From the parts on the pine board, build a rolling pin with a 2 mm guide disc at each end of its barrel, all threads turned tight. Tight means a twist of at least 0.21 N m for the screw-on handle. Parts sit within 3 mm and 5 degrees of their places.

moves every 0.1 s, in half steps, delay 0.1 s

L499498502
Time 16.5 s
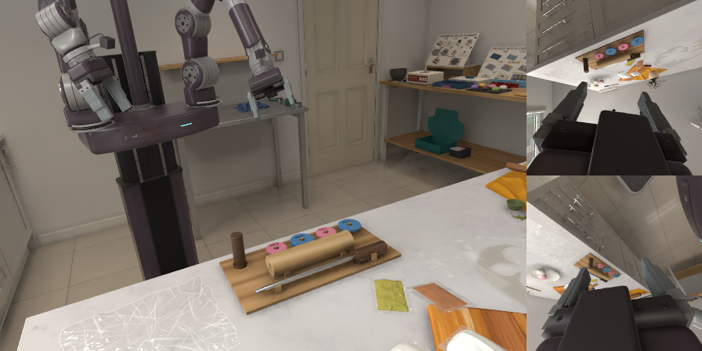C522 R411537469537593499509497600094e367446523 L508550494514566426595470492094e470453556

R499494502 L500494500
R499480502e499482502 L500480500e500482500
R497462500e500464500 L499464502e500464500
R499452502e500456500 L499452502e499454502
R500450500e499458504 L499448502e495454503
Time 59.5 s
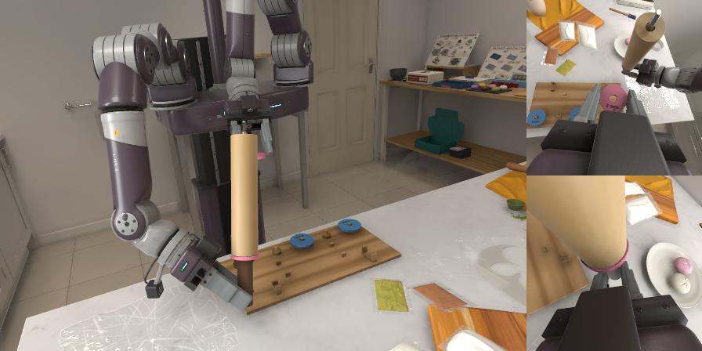C522 R488603371576560476500463407025e442504414 L494552418508561421402492483048e501453489

L487406482482508503500
L492420471482504503500
L495434459483502504500
L502452449486500503500
L507470445490498501500
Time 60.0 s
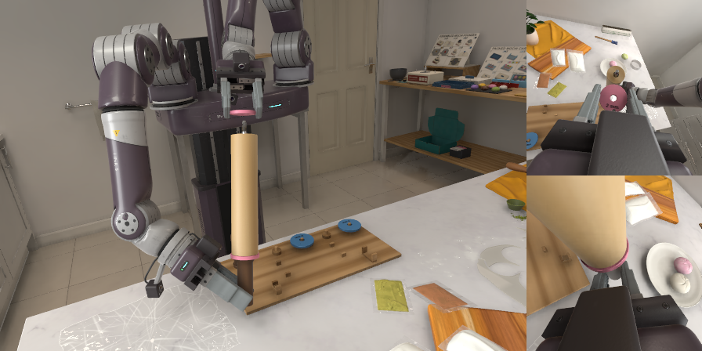C522 R488603371576560476500463407025e442504414 L491528409502547412401487491048e507444497

L509482449493498500500
L507488459494498498500
L504492479
hold
hold
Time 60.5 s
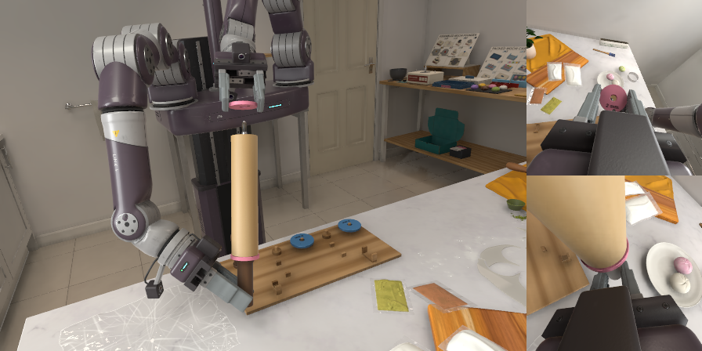C522 R488603371576560476500463407025e442504414 L492524398504543410401487490048e507447493

hold
hold
hold
L500510500499500502500
L501522498
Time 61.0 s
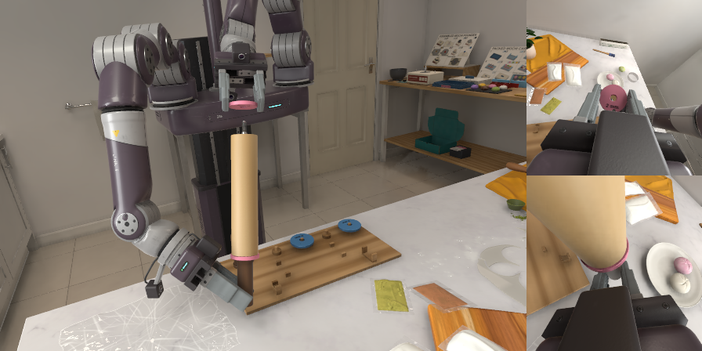C522 R488603371576560476500463407025e442504414 L492525398503543410401486490048e507447492

L502524497
L500520496
L499516497
L499514497
L501516498
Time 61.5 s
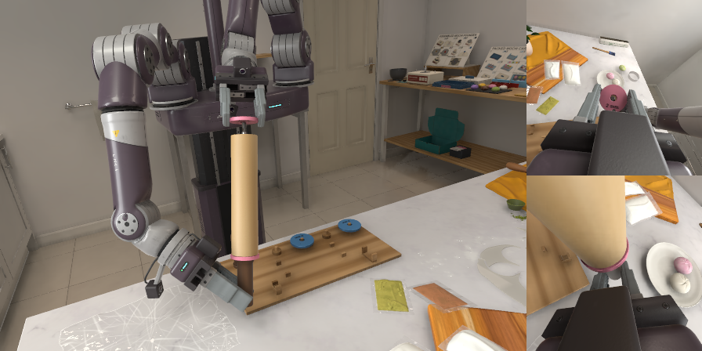C522 R488603371576560476500463407025e442504414 L492531396503543410401486490048e506451488

L499514497
L499514497
L499514497
hold
hold
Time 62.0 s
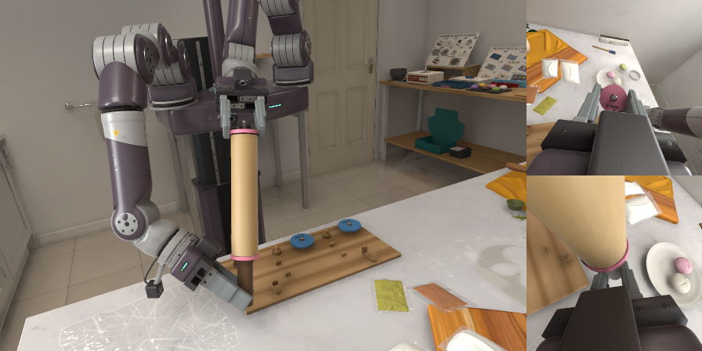C522 R488603371576560476500463407025e442504414 L491535394503543410401486490048e505454485

L501498506
hold
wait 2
L501498503500500500520
hold
hold
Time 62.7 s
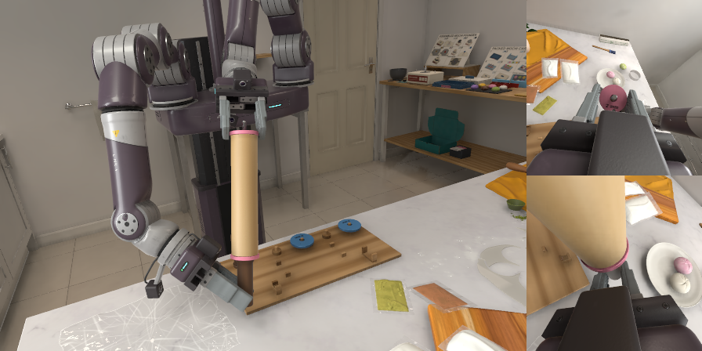C522 R488603371576560476500463407025e442504414 L491535394503543410401486490065e505454485

hold
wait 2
L499502516
L498510537
L494520553507500497500
L493526562520496494500
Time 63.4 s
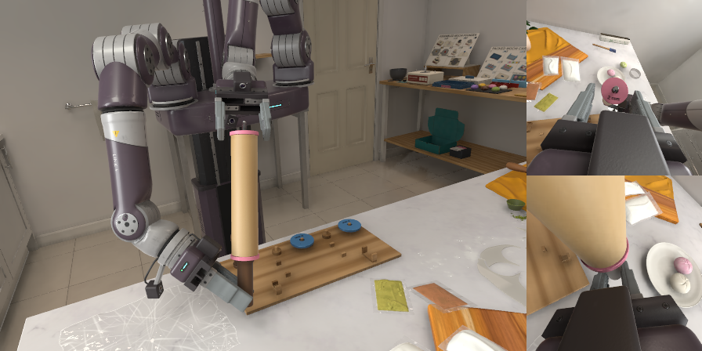C522 R488603371576560476500463407025e442504414 L491538400503545411401487490068e503454487

L493538562535494494500
L492548554544494498500
L487560542550496508500
L482566531550500522500
L479566522546502532500
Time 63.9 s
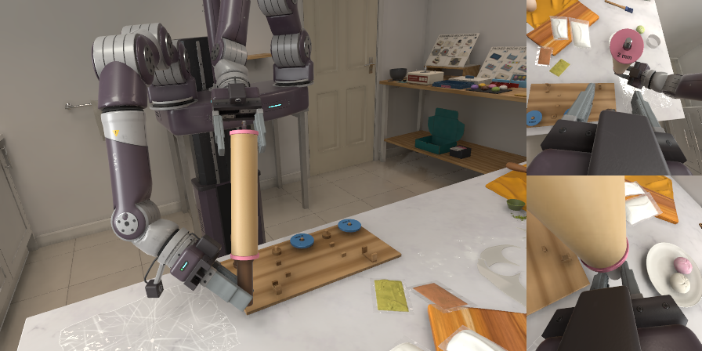C522 R488603371576560476500463407025e442504414 L488550412506572431402491482068e502451488

L479562515540500538500
L479560510538500541500
L479558510538500544500
L479560510538500544500
L477568509540500538500
